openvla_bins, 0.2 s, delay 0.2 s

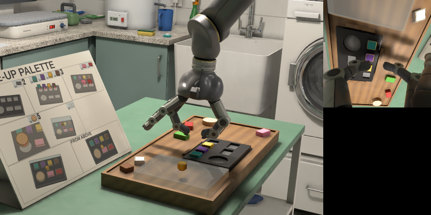R 87 71 1396, -10 95 31, -95 -18 26, 29, tips 0 -28 158, 30 122 159, 0 25 160, -30 122 159. Camera 548, 4 -96 -29

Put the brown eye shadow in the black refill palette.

99 133 106 130 83 113 50 128 128 128 128 128 128 128 128 128 128 128 128
